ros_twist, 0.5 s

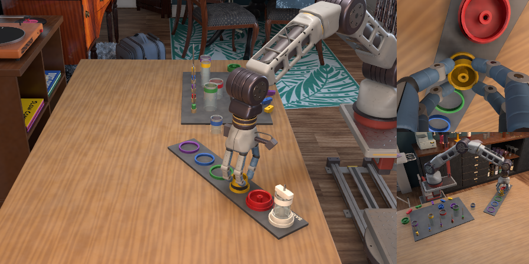R 825 489 46, 2 1 -100, 55 83 1, 21, tips 19 -18 146, 18 19 146, -18 20 146, -18 -20 146. Base. Camera 943 1577 772, -1 -88 -48, -100 0 1

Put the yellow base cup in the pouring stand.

twist: {linear: {x: -0.003, y: 0.000, z: -0.021}, angular: {x: -0.01, y: -0.01, z: 0.00}}
gripper: {position: 0.006}
thumb: {thumb_x: 0.000, thumb_y: 0.000, thumb_z: 0.000}
index: {index_x: 0.000, index_y: 0.000, index_z: 0.000}
middle: {middle_x: 0.000, middle_y: 0.000, middle_z: 0.000}
ring: {ring_x: 0.000, ring_y: 0.000, ring_z: 0.000}
cmd_vel: {linear: {x: 0.000, y: 0.000}, angular: {z: 0.000}}
